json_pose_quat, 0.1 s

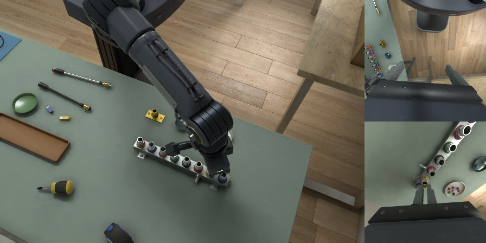R 622 -452 74, 9 11 -99, -76 65 0, 9. L 370 -76 334, 0 0 -100, 0 100 0, 110. Camera 724 -766 808, -28 44 -85, 83 56 2
{"right": {"position": [0.622, -0.452, 0.074], "rotation": [0.064, -0.415, 0.907, 0.032], "gripper": 0.009}, "left": {"position": [0.370, -0.076, 0.334], "rotation": [0.001, 0.000, -1.000, -0.001], "gripper": 0.110}}

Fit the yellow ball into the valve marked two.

{"right": {"position": [0.623, -0.452, 0.066], "rotation": [0.064, -0.414, 0.907, 0.032], "gripper": 0.008}, "left": {"rotation": [0.000, 0.000, -1.000, 0.000]}}
